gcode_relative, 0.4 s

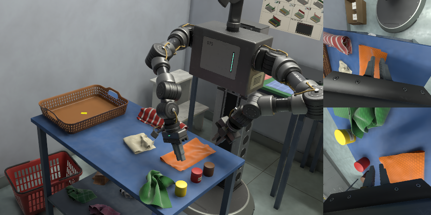R 586 172 63, 0 45 -89, -11 -89 -45, 14. L 364 196 62, 0 -52 -86, 11 85 -51, 14. Base. Camera 1591 918 947, -67 -58 -47, -68 73 7

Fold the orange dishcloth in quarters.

T1 G91 G1 X-8.8 Y-22.5 Z23.6 A-1.3 B6.1 C-12.4 S13.9
T2 G91 G1 X16.1 Y4.4 Z23.3 A3.5 B-6.0 C-12.2 S13.9
